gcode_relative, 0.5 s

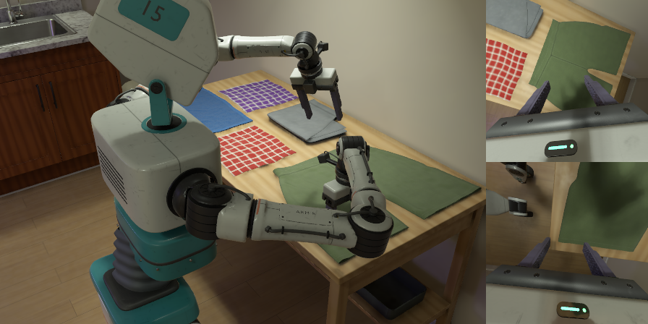R 476 -183 895, 0 0 -100, 100 2 0, 84. L 635 105 1083, 37 3 -93, 48 -86 16, 88. Base. Camera -295 -944 1771, 44 73 -53, 85 -53 -2

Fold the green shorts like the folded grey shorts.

T1 G91 G1 X0.0 Y0.0 Z-5.3 A0.0 B0.0 C0.0 S73.0
T2 G91 G1 X-14.7 Y49.3 Z-62.9 A-3.2 B6.1 C18.1 S78.5
